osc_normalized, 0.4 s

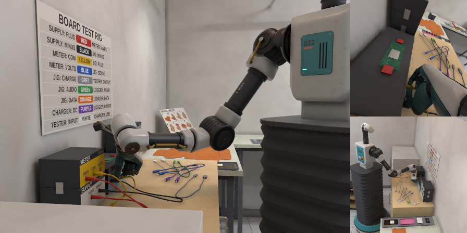R 414 -491 900, 24 -15 -96, -80 -59 -11, 0, tips 15 37 105, 19 56 107, 7 45 63, -10 43 56, -21 42 51. Base. Camera 823 428 1198, -57 -82 -8, -82 57 -1

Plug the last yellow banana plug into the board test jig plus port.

[0.000, -0.008, -0.011, -0.042, -0.042, -0.002, 0.99, 0.000, 0.000, 0.000, 0.000, 0.000, 0.000, 0.000, 0.000, 0.000, 0.000, 0.000, 0.000, 0.000, 0.000, 0.000, 0.000, 0.000, 0.000]
